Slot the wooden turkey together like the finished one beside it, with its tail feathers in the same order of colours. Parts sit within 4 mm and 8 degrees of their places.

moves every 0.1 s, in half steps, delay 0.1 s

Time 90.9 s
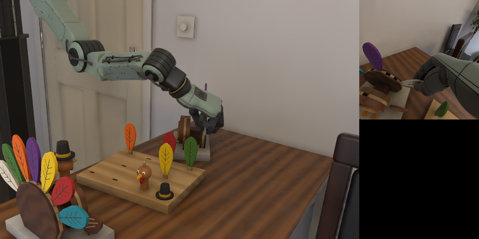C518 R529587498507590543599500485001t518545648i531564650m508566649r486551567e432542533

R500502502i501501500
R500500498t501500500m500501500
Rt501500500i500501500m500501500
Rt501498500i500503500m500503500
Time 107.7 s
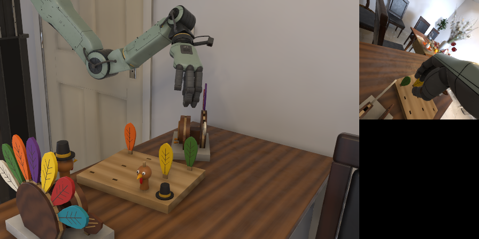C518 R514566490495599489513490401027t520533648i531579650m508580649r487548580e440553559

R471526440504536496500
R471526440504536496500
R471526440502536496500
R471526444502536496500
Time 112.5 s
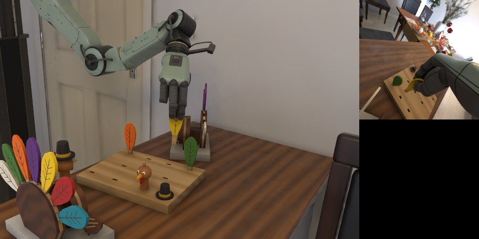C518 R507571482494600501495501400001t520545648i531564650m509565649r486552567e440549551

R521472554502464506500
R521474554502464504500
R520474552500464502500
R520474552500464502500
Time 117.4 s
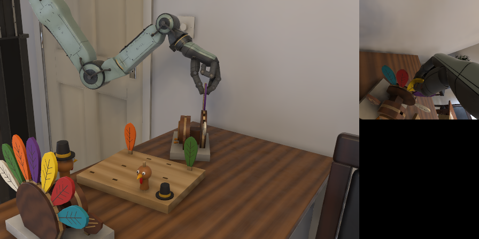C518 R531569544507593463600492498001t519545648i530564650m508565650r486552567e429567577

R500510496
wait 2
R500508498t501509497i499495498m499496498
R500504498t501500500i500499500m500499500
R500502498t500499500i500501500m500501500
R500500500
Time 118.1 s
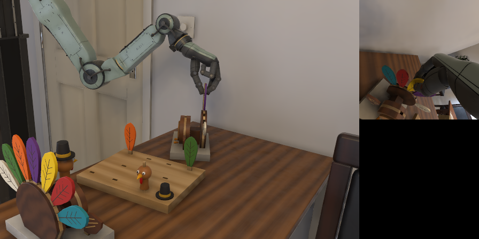C518 R531569544507593463600492498002t519544649i530565650m508565650r486552567e429567577

Rt500500499i500501500m500501500
Rt500499500i500501500m500501500
Rt500496500i500506500m500506500r500500501
Rt500493500i500508500m500508500r500498505
Rt500495500m500506500r500499506
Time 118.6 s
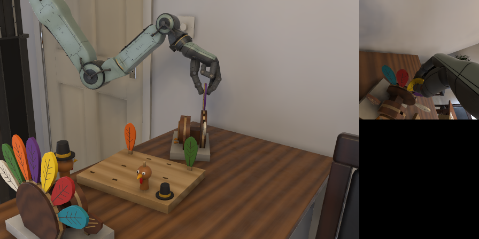C518 R531569543506593463600492498007t519542649i530567650m508568650r486552568e429567577

Rt500498500r500499506
R500498500t500501500r500499506
R500486504t500498500i500504500m500504500r500498505
R499470510t500495500i500505500m500506500r500498504
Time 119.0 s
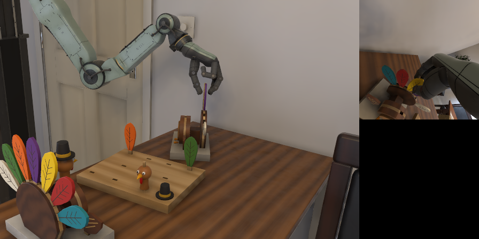C518 R531569544506593463600492498018t519537649i530574650m508574650r486550575e429566577

R497452514500502500500r500499503
R495440514500506498500t500497500
R486456503503516494500
R475482486507526491500
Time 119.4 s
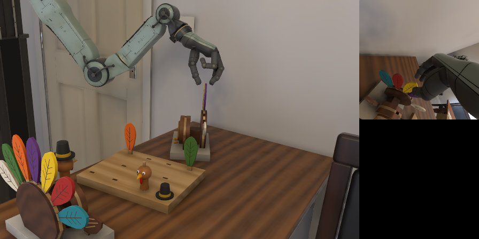C518 R530559546506593463600492496027t519533649i530579650m508580650r486548580e433564577

R468498475509532489500
R465504471509534489500
R463506471507534489500
R463506471507532489500
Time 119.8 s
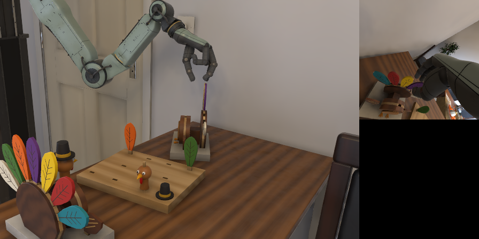C518 R524558542506594467595485473028t519533649i530579650m508580650r486548580e430566578

R463510471509532489500
R463512469509534489500
R463514469507534489500
R463512469507534489500
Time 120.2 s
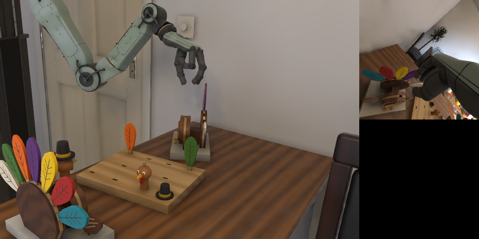C518 R516560535507596473583479449028t519533649i530579650m508580650r486548580e424570577

R463514471507534489500
R463514471507532489500
R461516471507532489500
R461514469507534489500
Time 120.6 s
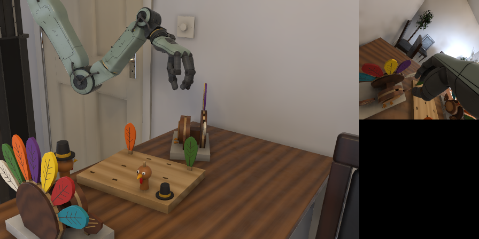C518 R509562530509597476568477430028t519533649i530579650m508580650r486548580e419573577

R459516469507534489500
R461514471507534489500
R462516473507534489500
R459516471507532489500
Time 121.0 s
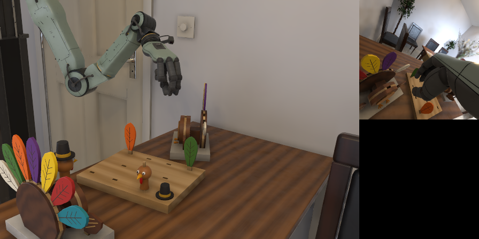C518 R499566522512597480542477412028t519533649i530579650m508580650r486548580e414575577

R459516471507532487500
R460516473507534487500
R458516473507534489500
R458516473507534489500
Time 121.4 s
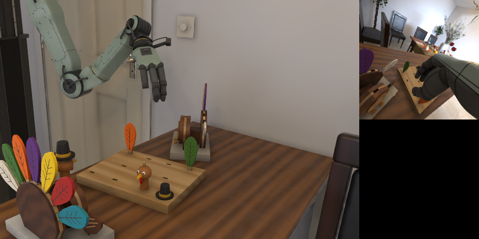C518 R490570516517597482516480403028t519533649i530579650m508580650r486548580e410577577

R458516473507534489500
R458516475505532490500
R460516475505532488500
R460516475505534488500
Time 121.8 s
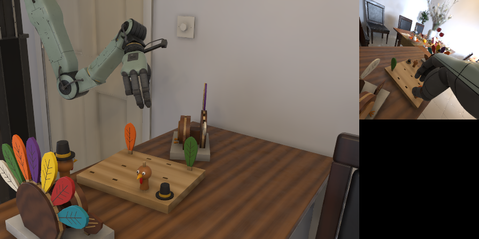C518 R481573510521596483489485402028t519533649i530579650m508580650r486548580e406578576

R460518477507534489500
R462518479507532489500
R468514483505526490500
R477514486503522492500
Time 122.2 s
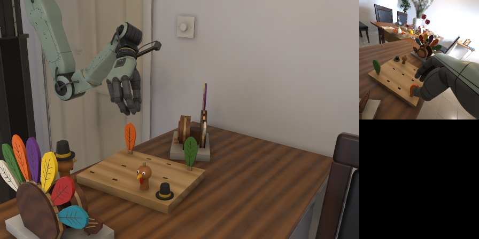C518 R472577504526595481463492407028t519533649i530579650m508580650r486548580e403578575

R487518489502516496500
R496522494502508498500
R498516498
hold
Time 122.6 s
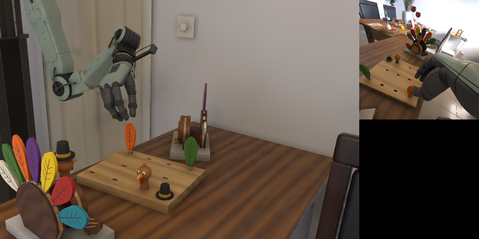C518 R469581502528594480452496412028t519533649i530579650m508580650r486548580e401579575

R500500500
hold
Rt500502500i501497500m500498500
R502512498t500505500i501494500m500494500
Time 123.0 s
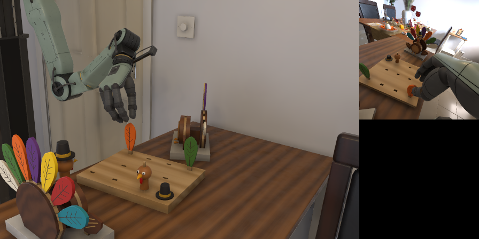C518 R469582502528594480452496412028t519533649i530579650m508580650r486548580e401579575

R504526498t500505500i500493500
R504538498t500505500i500493499m500494499
R506544496t500504500i500493499m500494499
R504540496t500504500i500494500m500495500
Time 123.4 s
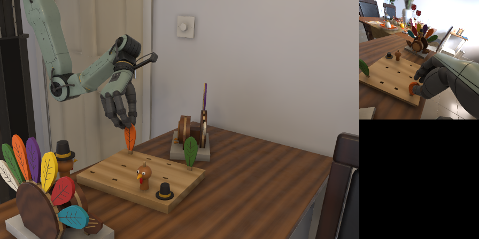C518 R470588501528594481452496412015t519538649i531571650m508573650r486548580e399580576

R502530498t500504500i500495500m500496500
R502514500t500504500i500495500m500496500
R500504500t500504500i500495500m500495500
R500500500t500502500m500495500
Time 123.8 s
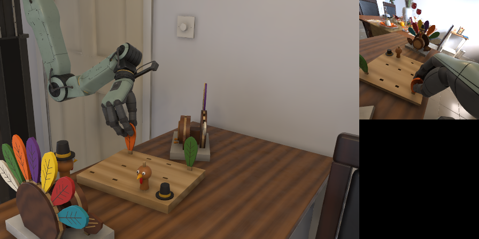C518 R470594501528594480452496412005t519542649i531565650m508567650r486548580e397580577

Rt500499500i499500500m500495500
Rt501507498i499496498m500498499r500500499
Rt501516495i498493497m499496497r500500496
Rt502522492i498490496m499495496
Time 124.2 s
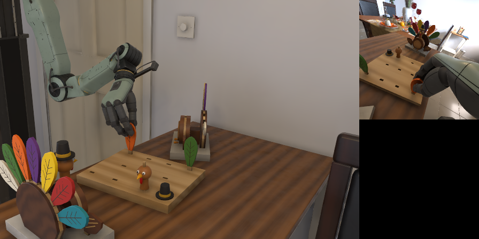C518 R470594501528594480452496412002t520542649i531563650m508564650r486548579e397580577

Rt502520493m499493496r500500496
Ri497490496m499492496r500500497
Rr500500497
R500498500r500501497
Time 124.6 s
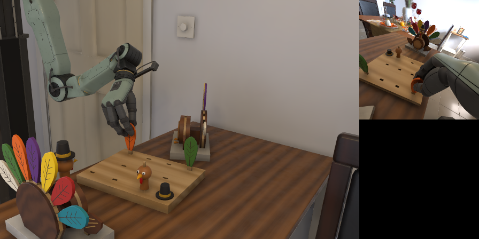C518 R470594501528594480452496412001t519544648i531563650m508565649r486548574e397580577

R500484500r500501497
R500468500
R504458500500496500500r500501497
R510454499500488498500
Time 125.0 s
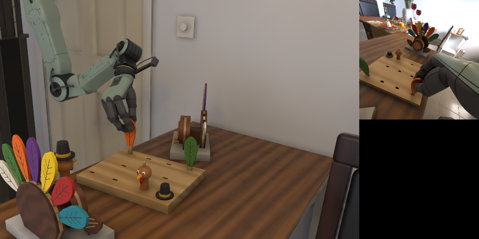C518 R470589501528594480452496412001t519544648i530563650m507565649r486549571e399580576

R520462500504478496500
R530474501505468494500r500501498
R536482501503464494500
R538482501503464494500
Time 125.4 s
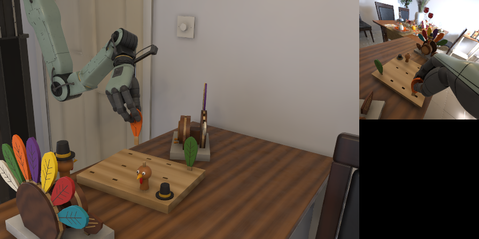C518 R476582501534593489470500405001t519544648i530563650m507565649r486551568e401579574

R538482503505464492500
R538482501505464492500
R540480501503464492500
R540482503503464492500
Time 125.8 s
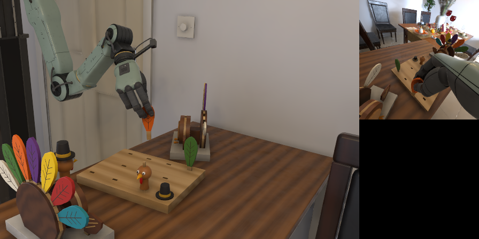C518 R485578502540591503498504400001t519544648i530563650m507565649r486551568e402578571

R540482503503464492500
R540482503505464492500
R540482503505462492500
R540482503503464492500
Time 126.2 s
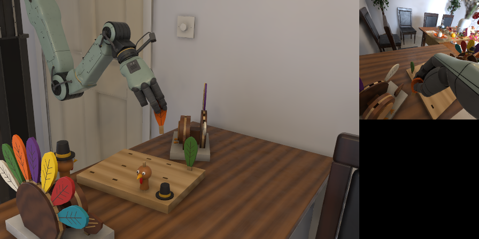C518 R494573504543589517526506404001t519544648i530563650m507565649r486551568e405576565

R538484503503464492500
R538482503505464492500
R540480503505464492500
R540482503505464492500
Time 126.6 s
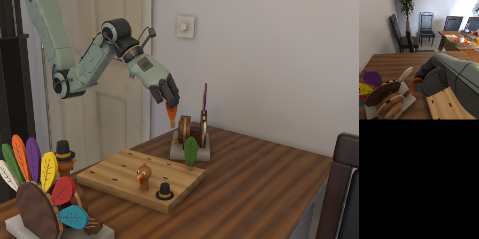C518 R503569505540586532552507415001t519544648i530563650m507565649r486551568e409572558

R540484503505464490500
R541484505503464490500
R539482505503464492500
R539482505505464492500
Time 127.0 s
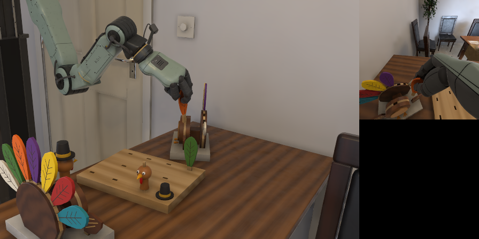C518 R512565507535582545574505433001t519544648i530563650m507565649r486551568e414567550

R539482505505466492500
R539482505503466492500
R539482507503464492500
R539482507505464492500
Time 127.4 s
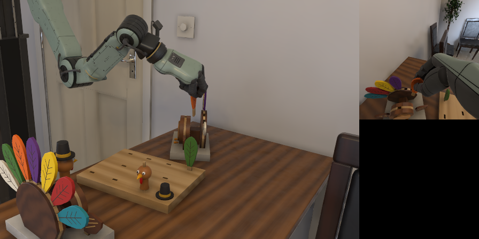C518 R520561508526579556590502457001t519544648i530563650m507565649r486551568e421558541

R537482507503466492500
R535484507503466490500
R527494508503472492500
R519504508503478494500
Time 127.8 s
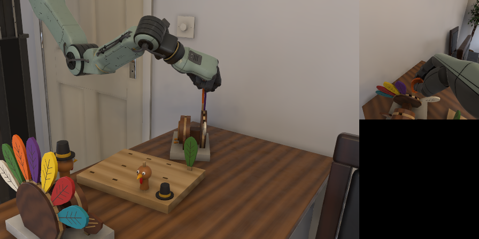C518 R528557511514575564598496482001t519544648i530563650m507565649r486551568e430546534

R511516507502488496500
R504524506
R500520504
hold
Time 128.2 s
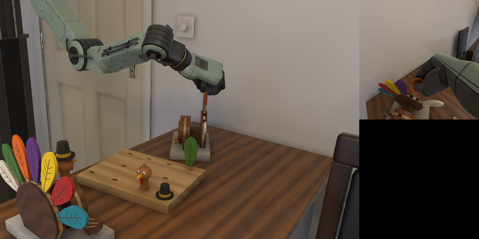C518 R529561512511574566599494490001t519544648i530563650m507565649r486551568e433541532

hold
Rt501518494m500491496r500501500
hold
R498500502500502502500
R498502504502504506500
R500504504502506506500
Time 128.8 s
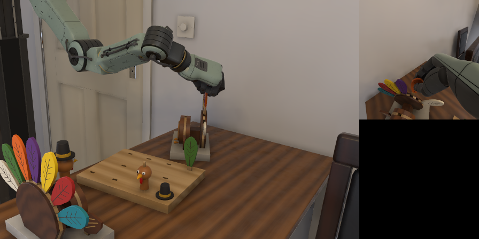C518 R529562512511574566599495489001t519544648i530563650m508565650r486552568e432542532

R500502502502504504500
R500504502
R500504502
R500506502
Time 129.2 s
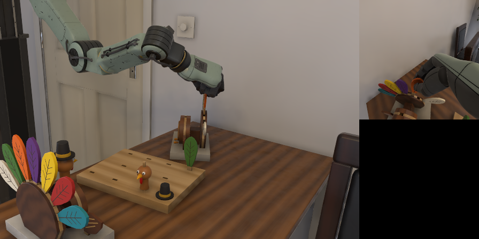C518 R529562513511573567599498486001t519544648i530563650m508565650r486552568e432543533

R500504502
R500504502
R500506504
R500508504
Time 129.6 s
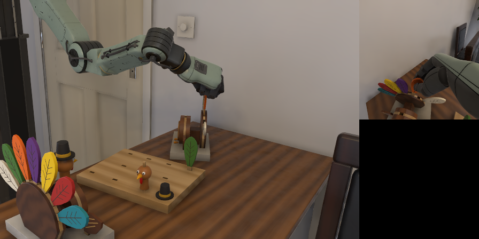C518 R529564513511573567599498486001t519544648i530563650m508565650r486552568e432543533

R500510504
R501512506
R501514506
R501514506
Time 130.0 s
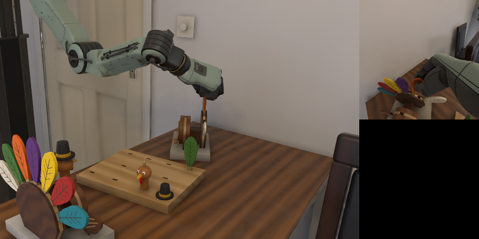C518 R529565514511573567599498486001t519544648i530563650m508565650r486552568e432544534

R501514506
R501514506
R501516508
R501516508
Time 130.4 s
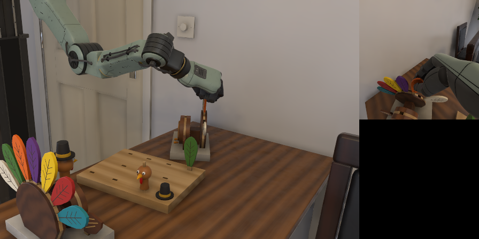C518 R529567515511573567599498486001t519544648i530563650m508565650r486552568e431545535

R501514506
R501512506
R501510506
R501510506
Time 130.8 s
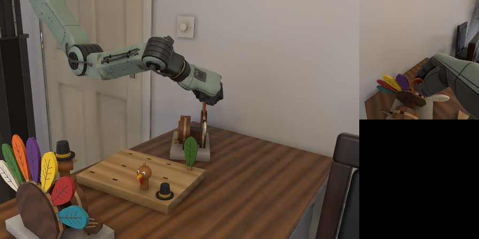C518 R529569516511573567599498486001t519544648i530563650m508565650r486552568e431546535

R501510506
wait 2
R500508504t501510497i499495498m499495497
R500506502t500501500i500499500m500499500
R500502502t500499500i500501500m500501500
R500500500
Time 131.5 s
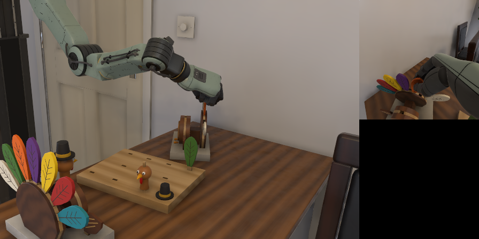C518 R529570516511573567599498486002t519543649i530564650m508566650r486552568e431546536

Rt500500499i500501500m500501500
Rt500499500i500501500m500501500
Rt500496500i500505500m500505500
Rt501493500i500509500m500508500r500498505
Rt501495500r500499506
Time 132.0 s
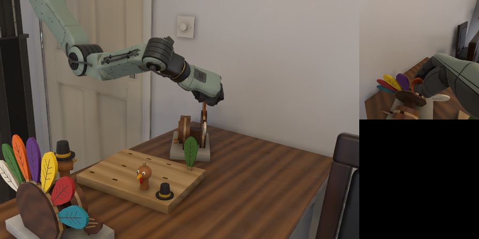C518 R529570516511573567599498486009t518540649i530567650m508569650r486552568e431546536

Rt501498500i500505500r500499506
R500498500t500501500m500501500r500499506
R499486494t500498500i500504500m500503500r500498505
R499470486t500496500i500506500m500505500r500498505
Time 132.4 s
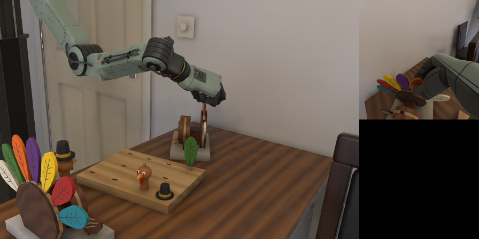C518 R529569516510573567599498486018t519537649i530574650m508575650r486550576e431546536

R496454476498498498500
R494450470494496497500
R492470471485488493500
R490496475479482490500
